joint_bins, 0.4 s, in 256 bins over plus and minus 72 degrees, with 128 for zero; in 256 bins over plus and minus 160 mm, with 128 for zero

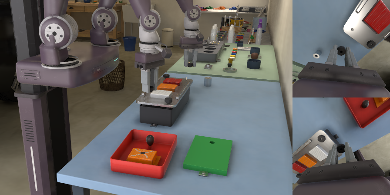R joints -15 3 35 114 0 27 -138, 344 -115 155, 0 0 -100, -46 -89 0, 25. L joints 18 21 25 100 -1 34 94, 416 307 145, 0 0 -100, -93 -36 0, 26. Torso joints 738. Base. Camera 621 -1135 491, -26 91 -33, 96 27 0

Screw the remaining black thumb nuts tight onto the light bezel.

109 125 128 131 128 128 89 3 116 121 128 133 129 129 222 0 128 128 128 128
